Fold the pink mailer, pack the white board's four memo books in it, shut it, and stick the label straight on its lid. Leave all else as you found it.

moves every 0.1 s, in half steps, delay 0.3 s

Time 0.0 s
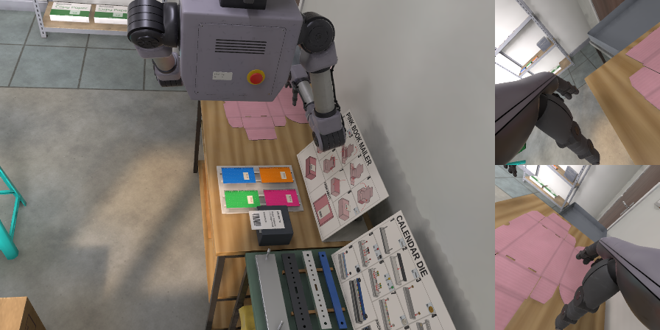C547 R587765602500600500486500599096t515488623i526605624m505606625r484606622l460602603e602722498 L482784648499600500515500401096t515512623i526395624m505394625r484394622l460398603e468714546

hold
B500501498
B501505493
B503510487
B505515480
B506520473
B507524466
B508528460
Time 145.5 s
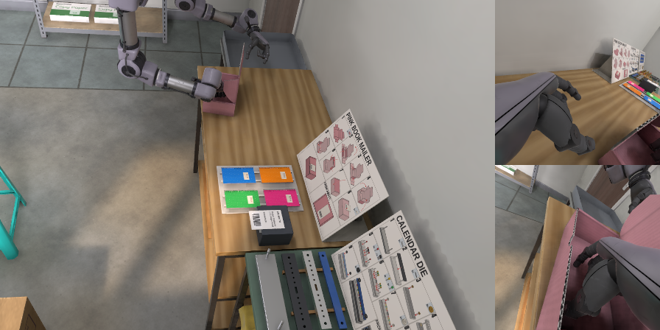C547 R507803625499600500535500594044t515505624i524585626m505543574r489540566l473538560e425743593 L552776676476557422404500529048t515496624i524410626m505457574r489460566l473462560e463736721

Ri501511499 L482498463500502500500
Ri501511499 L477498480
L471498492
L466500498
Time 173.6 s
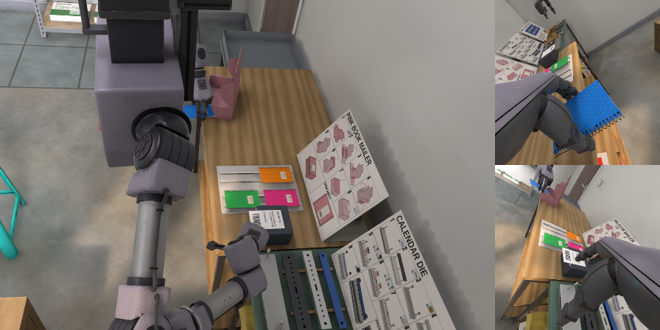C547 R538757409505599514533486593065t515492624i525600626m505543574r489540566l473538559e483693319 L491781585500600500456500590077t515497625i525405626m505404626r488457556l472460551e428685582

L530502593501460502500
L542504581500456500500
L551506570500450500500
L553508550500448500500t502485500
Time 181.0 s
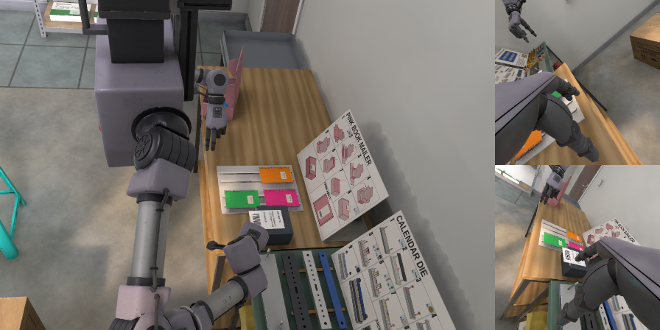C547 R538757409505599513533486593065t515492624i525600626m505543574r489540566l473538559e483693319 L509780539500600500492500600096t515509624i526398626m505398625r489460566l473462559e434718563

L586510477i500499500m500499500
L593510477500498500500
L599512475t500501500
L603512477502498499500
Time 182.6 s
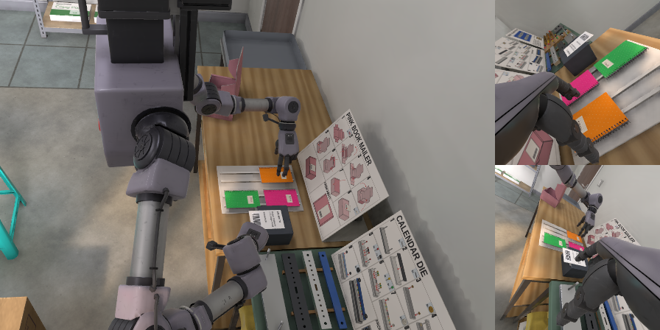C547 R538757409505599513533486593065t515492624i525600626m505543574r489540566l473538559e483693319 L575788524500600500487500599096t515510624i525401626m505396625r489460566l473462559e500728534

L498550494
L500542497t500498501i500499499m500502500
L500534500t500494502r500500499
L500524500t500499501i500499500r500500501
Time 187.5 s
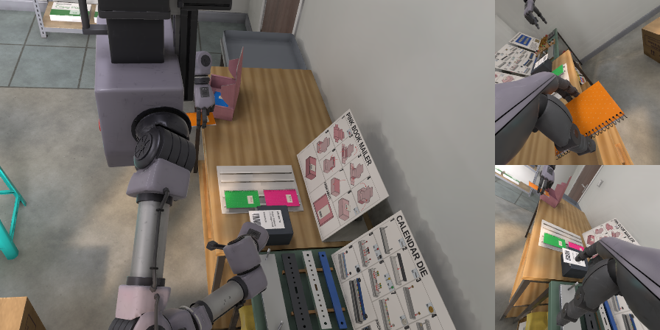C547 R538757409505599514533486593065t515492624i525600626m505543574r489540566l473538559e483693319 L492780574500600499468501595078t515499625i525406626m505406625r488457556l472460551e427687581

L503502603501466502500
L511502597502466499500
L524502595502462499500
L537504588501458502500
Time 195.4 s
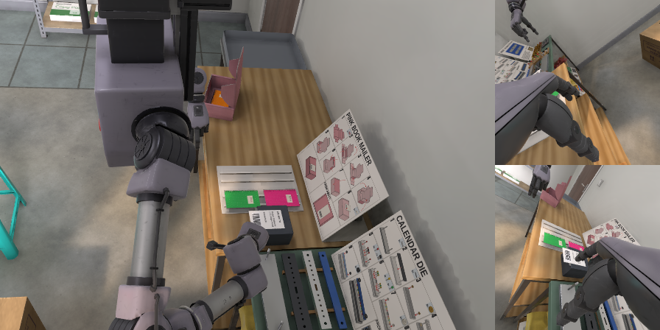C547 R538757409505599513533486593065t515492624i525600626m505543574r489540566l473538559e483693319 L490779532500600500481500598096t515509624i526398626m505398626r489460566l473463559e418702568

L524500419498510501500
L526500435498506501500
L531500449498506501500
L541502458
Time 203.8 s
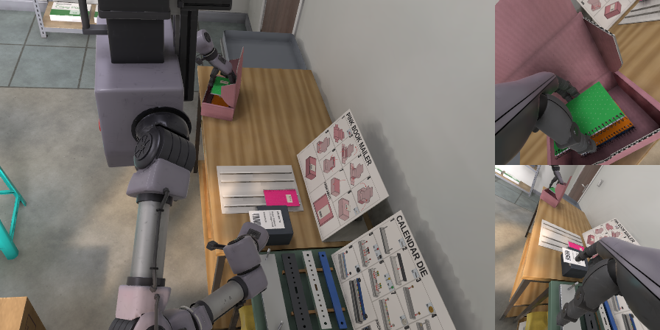C547 R538757409505599513533486593065t515492624i525600626m505543574r489540566l473538559e483693319 L514783627502600500401502514078t515499625i525406626m505406626r488458556l472461551e445705577

hold
L502526499501500502500
L502550499500500503500
L503552498500500503500
L503542500
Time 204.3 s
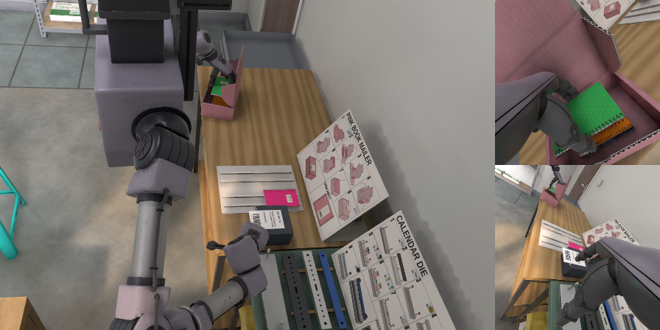C547 R538757409505599513533486593065t515492624i525600626m505543574r489540566l473538559e483693319 L514784627502600500401502514078t515499625i525406626m505406626r488458556l472461551e446707576

L501534502
L500528500
L500522500
L500516500t500489501i500506501m500505500r500499500l500499500
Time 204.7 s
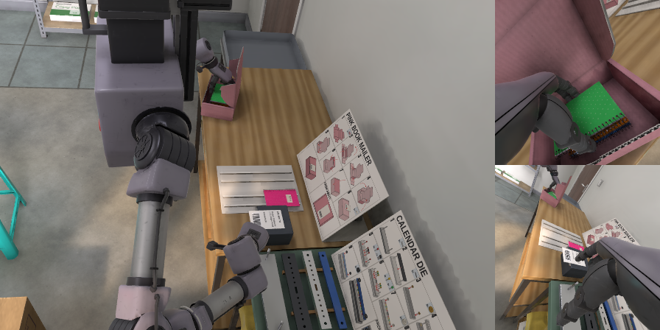C547 R538757409505599513533486593065t515492624i525600626m505543574r489540566l473538559e483693319 L514794627500600500401500514078t515499625i525406626m505406626r488458556l472461551e454712573

Lt500496500i500502500m500502500r500499500
Lt500501500i500499500m500499500r500501500l500501500
Lr500501500l500501500
Li500499500m500499500
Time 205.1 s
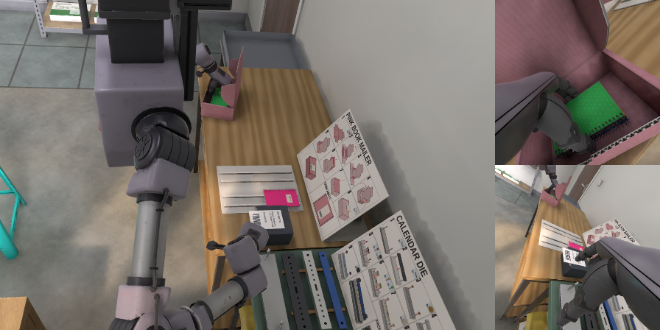C547 R538757409505599513533486593065t515492624i525600626m505543574r489540566l473538559e483693319 L514799627500600500401500514078t515499625i525406626m505405626r488457556l472460551e460714572

L500500500t500500501i500499500m500499500
Lt500502500i500498500m500498500
hold
Li500499500m500497500r500501503l500501503
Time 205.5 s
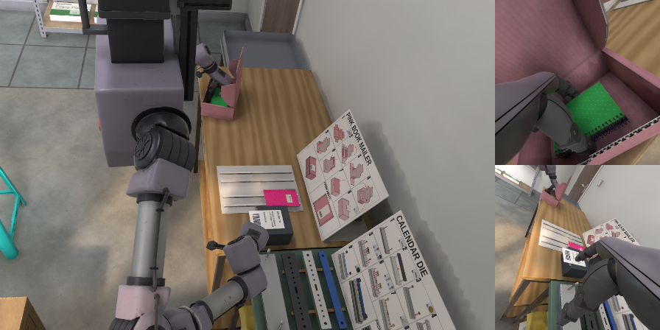C547 R538757409505599513533486593065t515492624i525600626m505543574r489540566l473538559e483693319 L514799627500600500401500514082t515501625i525405626m505404626r488458556l472461551e460713572

Lt500503500i500499500r500501505l500501505
Li500498500r500501505
Lt500502499r500501506l500501504
Ll500501503
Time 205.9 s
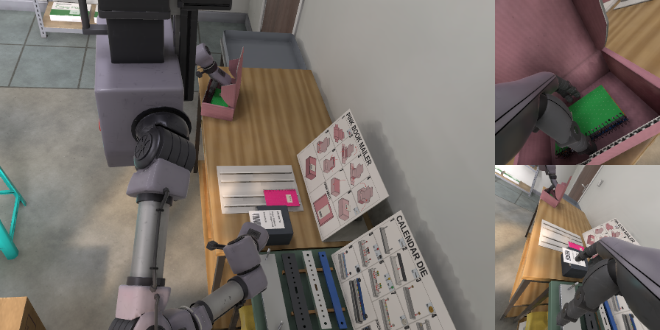C547 R538757409505599513533486593065t515492624i525600626m505543574r489540566l473538559e483693319 L514799627500600500401500514086t515503625i525402626m505401626r488459558l473462553e460713572

L500496500r500500503l500500503
L500474500t500501500
L498450501r500500501
L498442501
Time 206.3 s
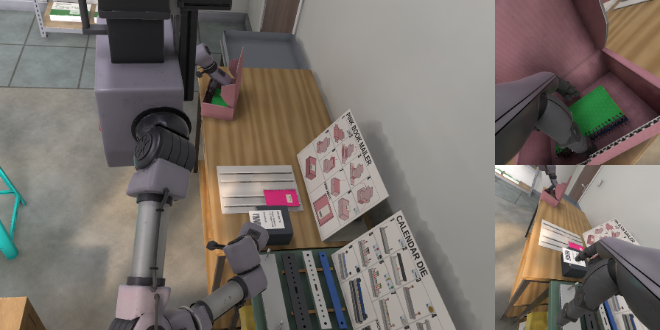C547 R538757409505599513533486593065t515492624i525600626m505543574r489540566l473538559e483693319 L514799627500600500401500514090t515505624i525400626m505400626r489460565l473463558e460713572

L500450500500502500500
L492460496497510500500
L480468493497520500500
L464474490500534500500
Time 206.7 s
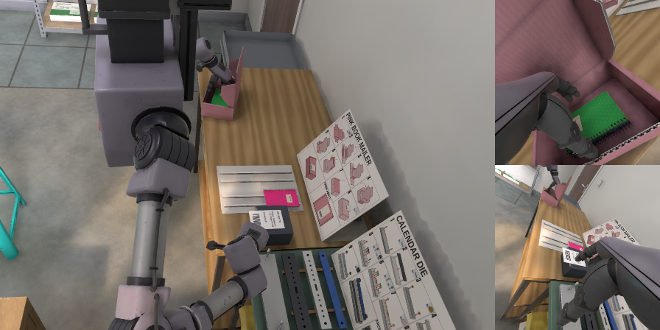C547 R538757409505599514533486593065t515492624i525600626m505543574r489540566l473538559e483693319 L514789627500600501401500514091t515506625i525400626m505401626r489460566l473462560e448708575

L453478485500544500500
L454482480500548500500
L455486474500548500500t500501500i500499500m500498500
L454492457497548500500
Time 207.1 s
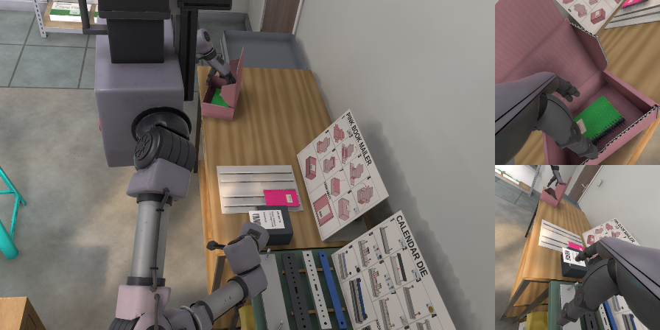C547 R538757409505599514533486593065t515492624i525600626m505543574r489540566l473538559e483693319 L508782625500600501406500533091t515506625i525400626m505400626r489460566l473462560e444703578

L451496436498550501500t501502500i500498500m500498500
L456498420500546500500
L464498410498542501500
L476500405498536501500
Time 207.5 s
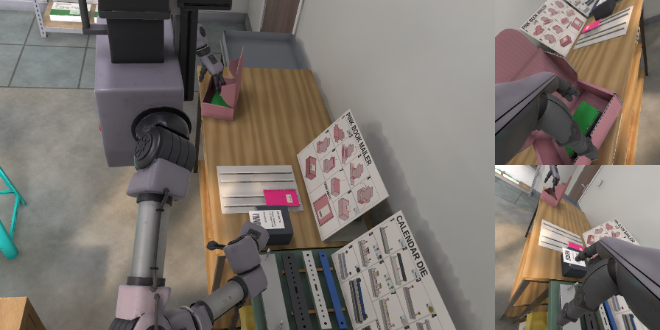C547 R538757409505599514533486593065t515492624i525600626m505543574r489540566l473538559e483693319 L499780617500600500424500565093t514507624i525399626m505399626r489460566l473462560e438698580

L486500403497530500500
L491500393497526500500
L493500385500526500500
L495500378500524500500
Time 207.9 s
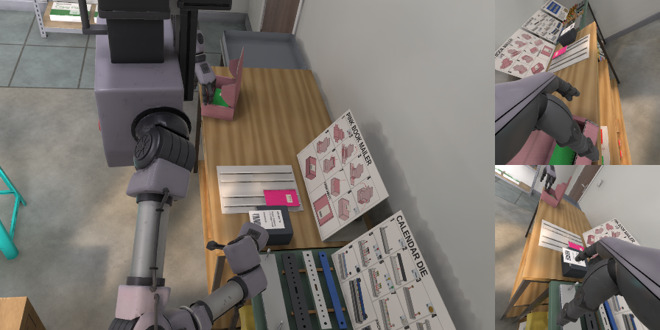C547 R538757409505599514533486593065t515492624i525600626m505543574r489540566l473538559e483693319 L492779598500600501447499585094t515508624i525400626m505398626r489460566l473462560e429686582

L497500374497524500500
L500498372497524500500
L503498372497522500500
L507498374499520498500
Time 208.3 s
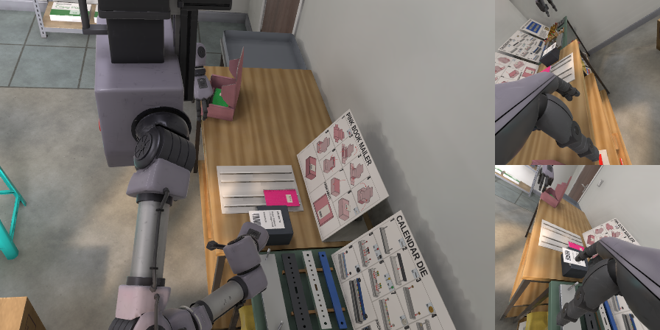C547 R538757409505599513533486593065t515492624i525600626m505543574r489540566l473538559e483693319 L490779572500600501464499593095t515508624i525400626m505398626r489460566l473462560e428679584

L509500377500518500500
L514500386500516500500
L519500393498516501500
L523500405498512501500
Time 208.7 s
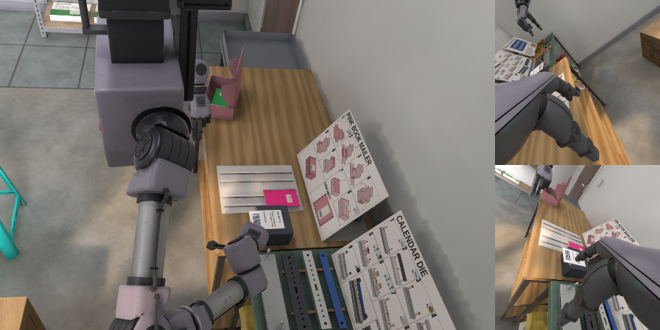C547 R538757409505599513533486593065t515492624i525600626m505543574r489540566l473538559e483693319 L491779544500600500480500598095t515508624i525400626m505398626r489460566l473462560e422694575

L526500419500508500500
L530498437500506500500
L532498453498504501500
L536500465
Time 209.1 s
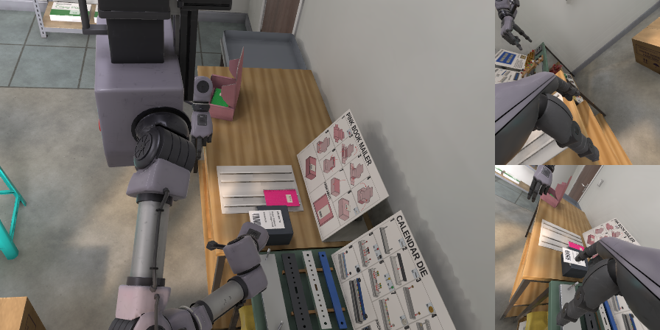C547 R538757409505599513533486593065t515492624i525600626m505543574r489540566l473538559e483693319 L494779524500600500490500599095t515508624i525400626m505398626r489460566l473462560e421711562

L539502475
L547504479
L557504479
L567506479
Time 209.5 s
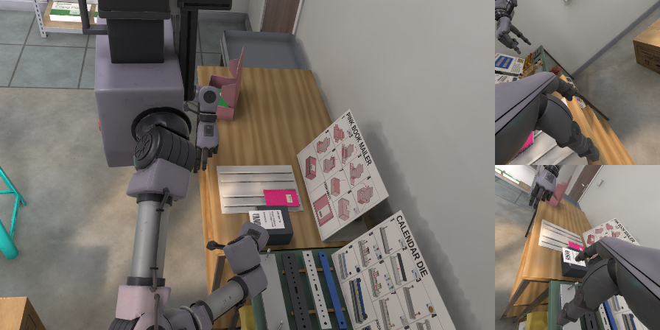C547 R538757409505599513533486593065t515492624i525600626m505543574r489540566l473538559e483693319 L502779513500600500493500600095t515508624i525400626m505398626r489460566l473462560e428728545

L574508479t500501500m500499500
L583508477
L587508476500498497500i500497499
L596510477500496497500
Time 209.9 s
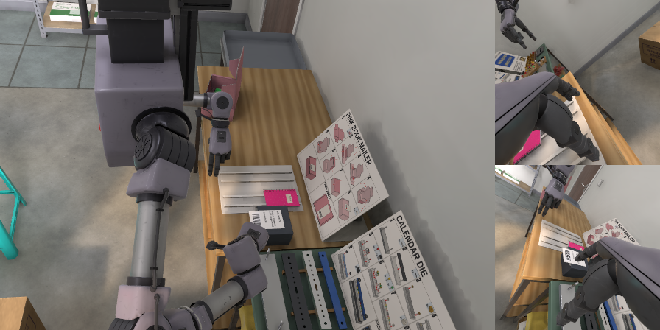C547 R538757409505599513533486593065t515492624i525600626m505543574r489540566l473538559e483693319 L515781508499600500493500600095t515509624i525400626m505398626r489460566l473462560e442737534

L601512478500496500500
L609510477500496500500
L609510477502496499500m500499499
L614512478502494499500
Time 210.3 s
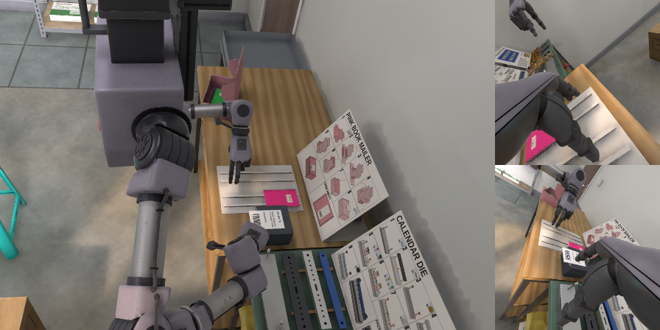C547 R538757409505599513533486593065t515492624i525600626m505543574r489540566l473538559e483693319 L535783503500600500491500600096t515509624i525399626m505397626r489460566l473462560e462742524

L620514479502494499500t500501500i500497499m500499500
L623514479500494497500
L614512481500492497500
L570508489
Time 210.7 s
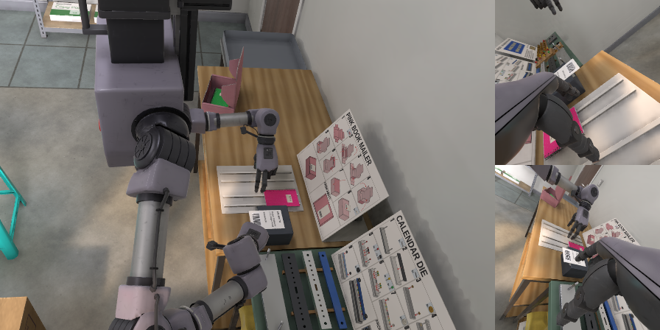C547 R538757409505599513533486593065t515492624i525600626m505543574r489540566l473538559e483693319 L560786498499600500488500599096t515509624i525399626m505396625r489460566l473462560e486739518

L523502497
L498502501
hold
L501504502
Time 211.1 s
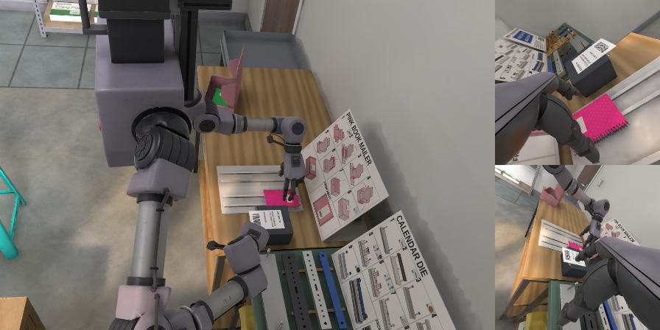C547 R538757409505599513533486593065t515492624i525600626m505543574r489540566l473538559e483693319 L579788495499600500484500599096t515510624i526398625m505396625r489460566l473462560e501732516

L500526500500502500500
L496548498t500499500i500499500m500501500
L496550495500502500500
L498544497499504498500t500498501i500501500
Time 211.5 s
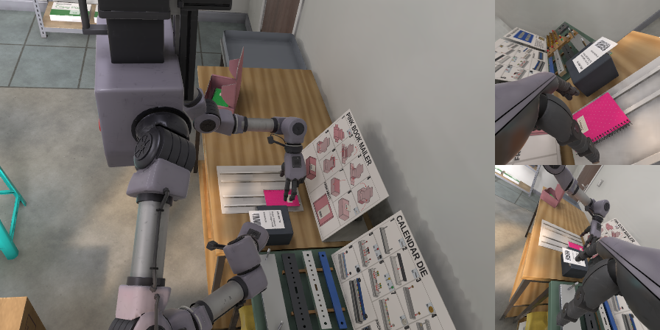C547 R538757409505599513533486593065t515492624i525600626m505543574r489540566l473538559e483693319 L579788495500600500484500599096t515510624i526398625m505396625r489460566l473462560e501732516

L499538498t500496501i500501500m500501500
L500530500500500500500t500492502i500503501m500503500r500500498l500500498
L500516500t499500500i500501500m500500499r500500501l500501500
Lt500502500i500500499m500501500r500500501
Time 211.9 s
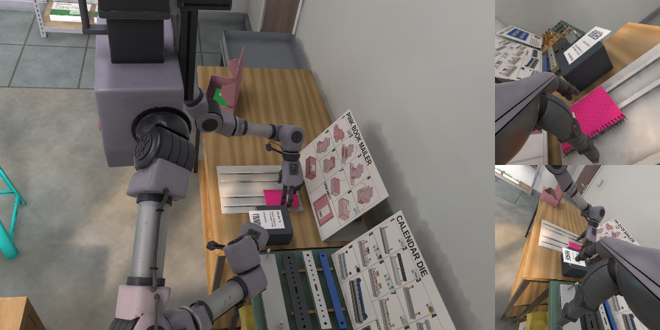C547 R538757409505599513533486593065t515492624i525600626m505543574r489540566l473538559e483693319 L578800494500600500487500599096t515509624i526398625m505397625r489460566l473462560e503731517

Lt500504499i500499499r500500501l500500501
Lt500501500i500501500m500503501
Lt500497500i500505500m500506500
Lt500492500i499508500m500508500
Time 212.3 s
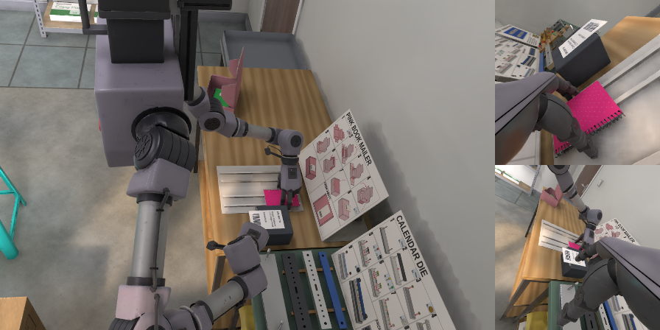C547 R538757409505599513533486593065t515492624i525600626m505543574r489540566l473538559e483693319 L578803494500600500486500599093t515506625i525400625m505398625r489460566l473463559e504730517

Lt500490500i500505500m500509500
Lt500493499i499505500m500505500
Lt500503500i500503501m500501500
Lt500495502i500506501m500504500r500500497l500500498
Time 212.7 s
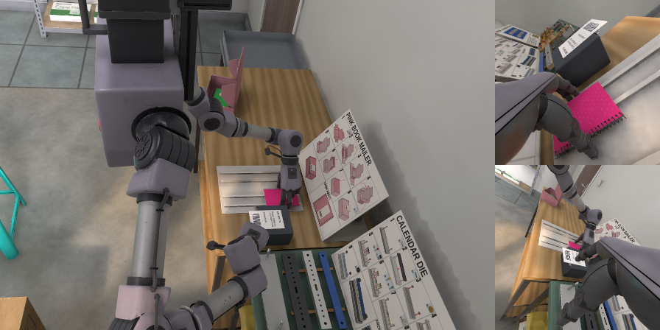C547 R538757409505599513533486593065t515492624i525600626m505543574r489540566l473538559e483693319 L578803494500600500486500599081t515502626i525406625m505405625r489460566l473462560e504730517

Lt501486503i499508501m500507500
Lt501483502m500507499r500500497l500500497
Li500508500m500508499r500500497
Lr500500497l500500498
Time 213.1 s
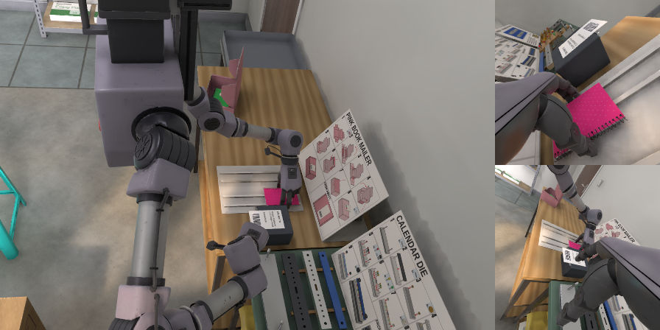C547 R538757409505599513533486593065t515492624i525600626m505543574r489540566l473538559e483693319 L578803494500600500486500599080t515503625i525408626m505408626r489460565l473462558e504730517

Lr500500497l500500498
Lr500499497l500500498
L500496500
L500476500r500499497l500499498
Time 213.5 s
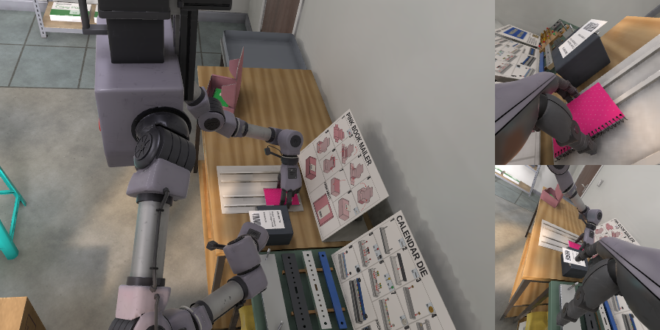C547 R538757409505599513533486593065t515492624i525600626m505543574r489540566l473538559e483693319 L578803494500600500486500599078t515501626i525408625m505408625r489460561l473462556e504730517

L500454500
L500450500
L498458501r500499499l500499498
L490468503
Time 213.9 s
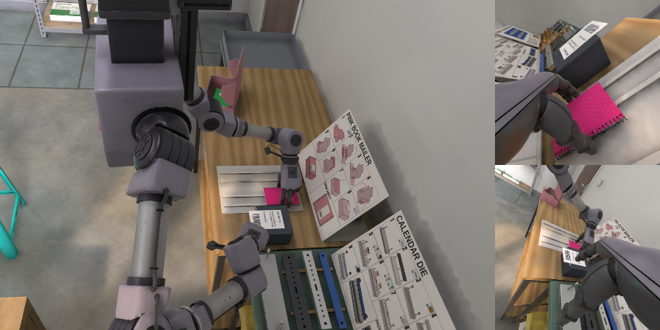C547 R538757409505599513533486593065t515492624i525600626m505543574r489540566l473538559e483693319 L578800494500600500486500599078t515501626i525408625m505408625r488459558l473462554e503731516

L475476507
L452480509500502500500
L431482512
L415484517
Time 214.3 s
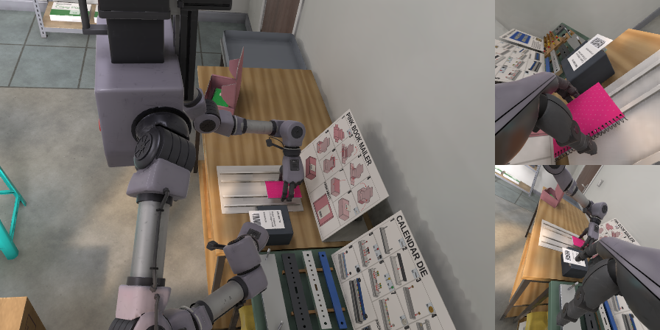C547 R538757409505599513533486593065t515492624i525600626m505543574r489540566l473538559e483693319 L577790495500600500486500599078t515501626i525408625m505408625r488458556l472461551e498734516

L400484521500504503500
L387484523
L378486528500504500500
L372488530
